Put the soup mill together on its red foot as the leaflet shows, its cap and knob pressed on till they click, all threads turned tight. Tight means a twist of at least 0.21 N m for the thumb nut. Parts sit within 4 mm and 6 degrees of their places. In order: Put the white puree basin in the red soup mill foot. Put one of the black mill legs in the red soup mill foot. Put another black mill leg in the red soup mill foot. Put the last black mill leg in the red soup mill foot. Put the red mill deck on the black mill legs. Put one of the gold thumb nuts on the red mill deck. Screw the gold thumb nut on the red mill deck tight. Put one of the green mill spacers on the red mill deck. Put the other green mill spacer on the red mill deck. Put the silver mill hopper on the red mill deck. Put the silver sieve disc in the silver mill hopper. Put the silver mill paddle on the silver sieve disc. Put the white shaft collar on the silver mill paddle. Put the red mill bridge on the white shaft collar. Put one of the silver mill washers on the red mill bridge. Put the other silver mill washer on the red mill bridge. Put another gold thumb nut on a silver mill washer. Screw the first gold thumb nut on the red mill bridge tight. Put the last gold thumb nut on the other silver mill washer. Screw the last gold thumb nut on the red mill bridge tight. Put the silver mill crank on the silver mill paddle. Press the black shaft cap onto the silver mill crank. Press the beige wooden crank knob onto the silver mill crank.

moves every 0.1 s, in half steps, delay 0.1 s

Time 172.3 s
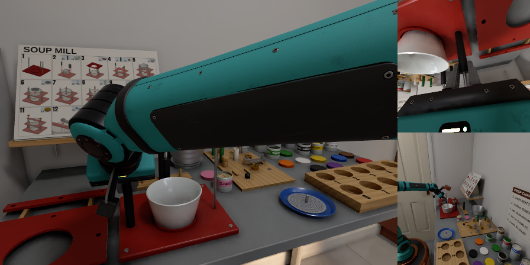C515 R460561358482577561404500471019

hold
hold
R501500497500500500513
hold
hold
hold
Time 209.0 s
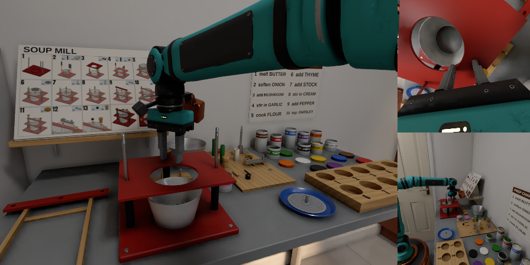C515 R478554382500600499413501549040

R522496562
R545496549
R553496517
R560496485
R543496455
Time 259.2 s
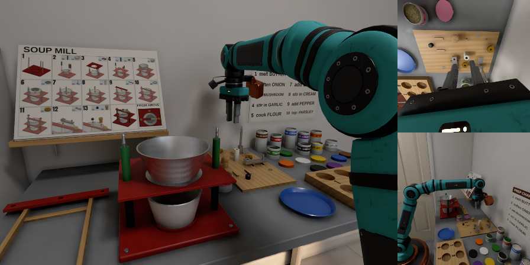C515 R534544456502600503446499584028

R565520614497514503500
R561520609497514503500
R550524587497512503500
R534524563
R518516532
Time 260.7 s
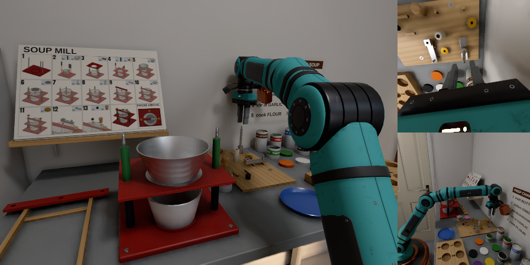C515 R546551480500600500455500589028

hold
R499498498
hold
R499514498500502500500
R499544498
R497570499
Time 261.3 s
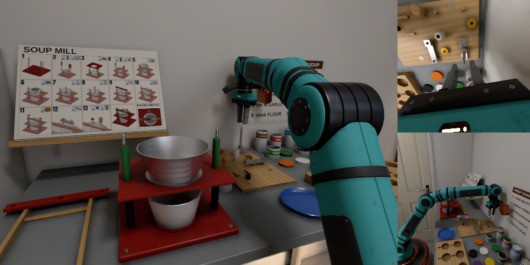C515 R546551480500600500455500589028

R497584499
R497574499
R499556496
R499532496
hold
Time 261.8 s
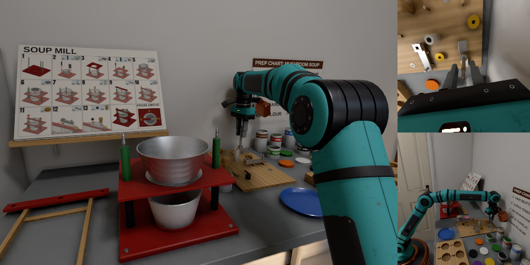C515 R546567480500600500456500590028

R499502498
hold
R499498498500502500472
hold
hold
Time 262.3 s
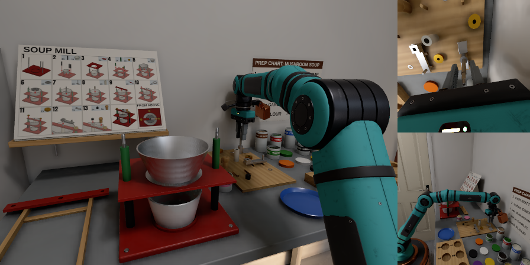C515 R546569480500600500456500590025

hold
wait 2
R499466498
R498432494
R490398480
R479386458
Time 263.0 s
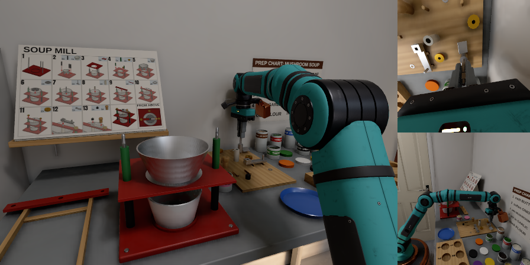C515 R546563480500600500457500590010

R463398430
R450418407
R443438390
R439448385
R437452384
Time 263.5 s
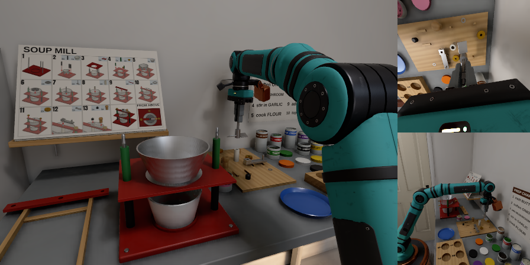C515 R538545466500600500457500590010

R437452384
R436452382
R438450383
R438450383
R438452383
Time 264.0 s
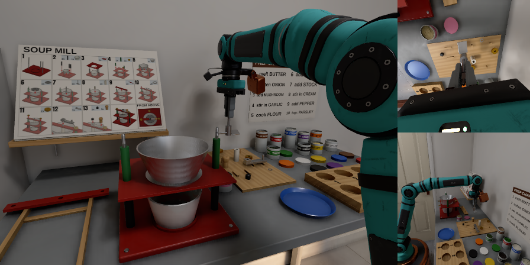C515 R524535438500600500457500590010

R438452383
R440452381
R438452383
R438452383
R438452383
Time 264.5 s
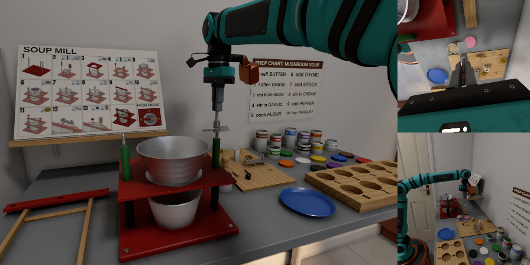C515 R512526416500600500457500590010

R440452382
R440452382
R438452383
R438454383
R438460383
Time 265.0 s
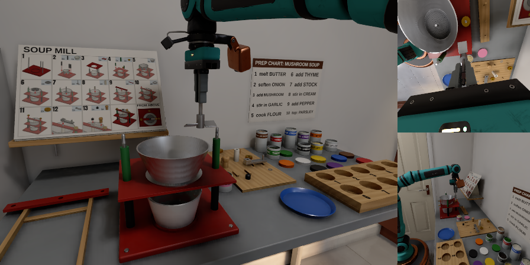C515 R497516388500600500457500590010

R439488385
R444520394
R459564421
R476590451
R492594480
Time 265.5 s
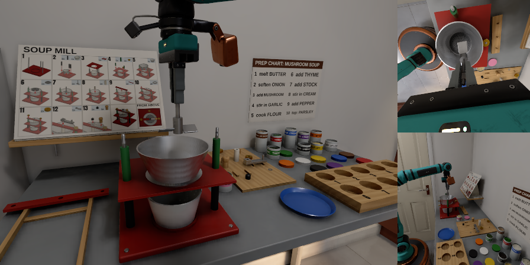C515 R485519366500600500457500590010

R498576492
R501544497
hold
hold
hold
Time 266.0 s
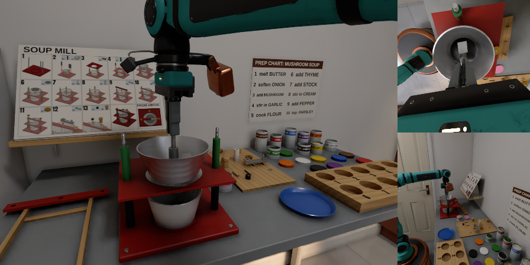C515 R485532365500600500457500590010

hold
hold
hold
R504496499
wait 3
R501510497
R501522496500498500500
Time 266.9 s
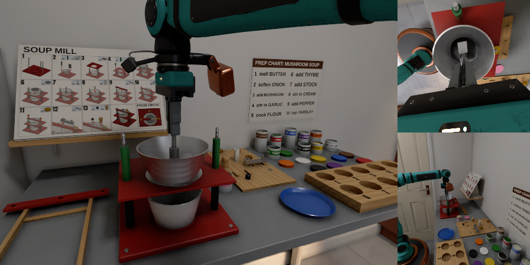C515 R485532365500600500457500590010

R501526496
R501520497
hold
hold
hold
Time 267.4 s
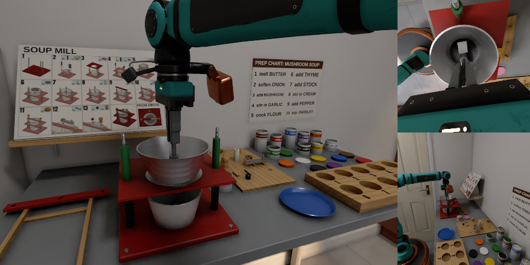C515 R485537365500600500456500590010

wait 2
R501512497
R501526497
R501530497
R502522499
hold
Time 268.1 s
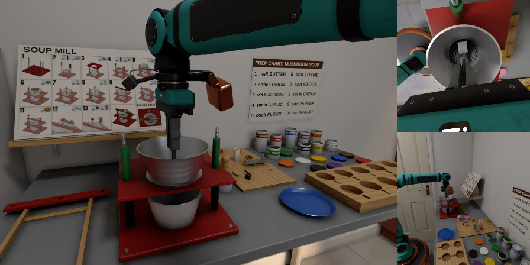C515 R485541365500600500456500590010

hold
hold
R501500497502500499512
hold
hold
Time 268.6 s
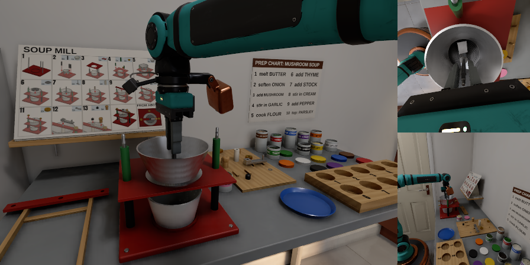C515 R485542365500600500456500590022

R502498499
hold
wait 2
R501466497
R502430499
R506394505500498500500
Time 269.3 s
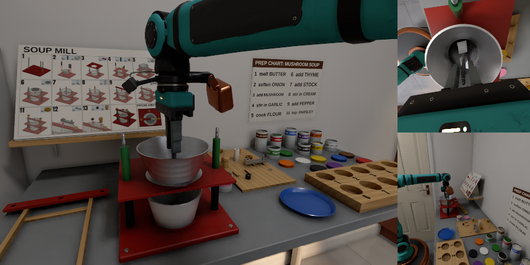C515 R485538365500600501456500590022

R514388517500496500500
R532432549500490500500
R550488581500484500514
R564536606498480501500
R569552613500480500500
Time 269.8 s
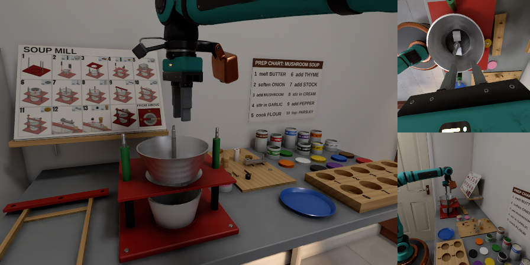C515 R492527377500600500449500586036

R568554611500480500500
R568556611502480499500
R568556611502480499500
R571556612502480499500
R570556610502478499500
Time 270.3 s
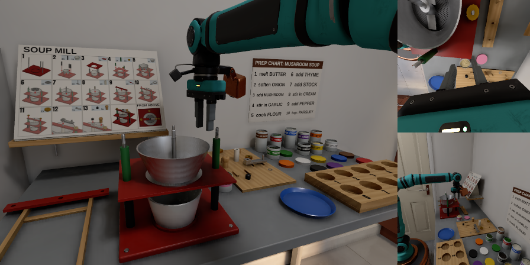C515 R506539401500600500436500577036

R568556611502478499500
R568558611502478499500
R569558613502480499500
R569558613502480499500
R568556611500480500500
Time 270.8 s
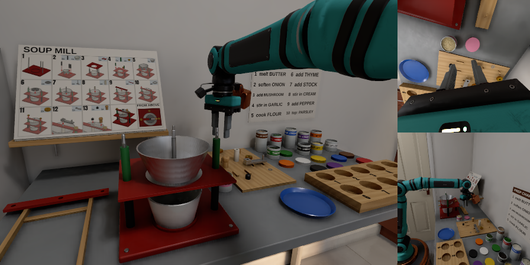C515 R520551425500600500425500566036

R568556611500480500500
R568556611502480499500
R567556609502480499500
R563554602502480499500
R551550583502484499500
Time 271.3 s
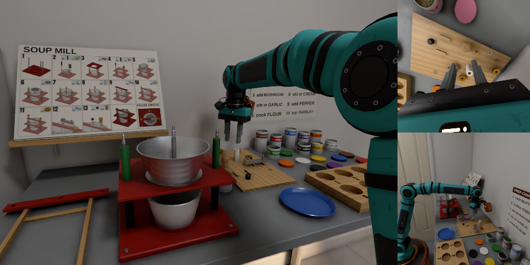C515 R532562447499600500417500555036

R537544560502488499500
R520528531
hold
hold
hold
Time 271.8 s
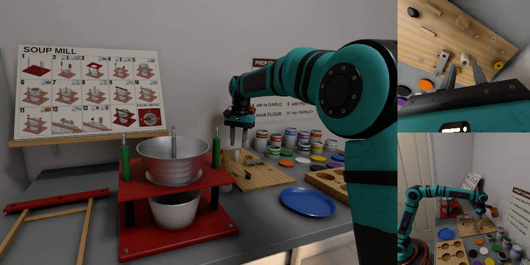C515 R539570457500600500413500549036

hold
hold
R497498499
hold
R497498499
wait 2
R498526501
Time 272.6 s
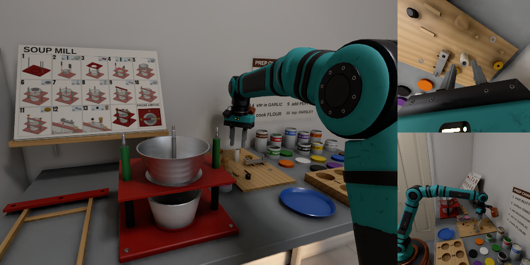C515 R538570457500600500413500549036

R498552501
R498562501
R497548499
R499524498500500500500
hold
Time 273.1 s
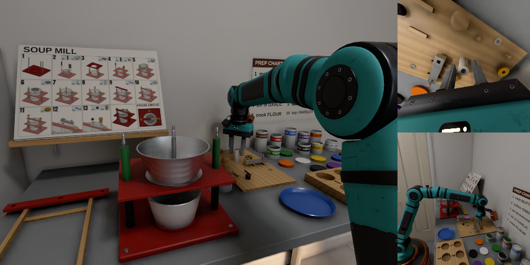C515 R538580458500600500413500549036

hold
R499498498500500500464
hold
hold
hold
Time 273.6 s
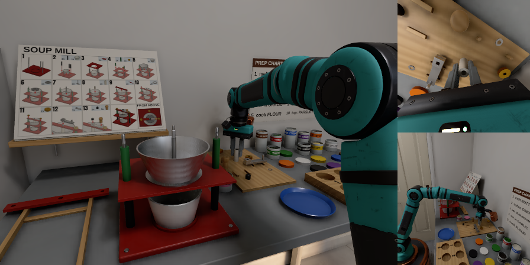C515 R538580458500600500413500549021

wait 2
R499466498
R499432496
R490396482
R480386462
R463394434
R450410413
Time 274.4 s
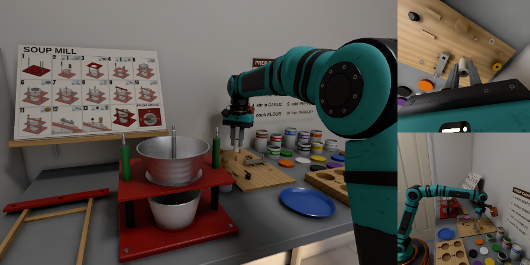C515 R536564454500600500413500550021

R441428397
R439436391
R436440388
R436440388
R436442388
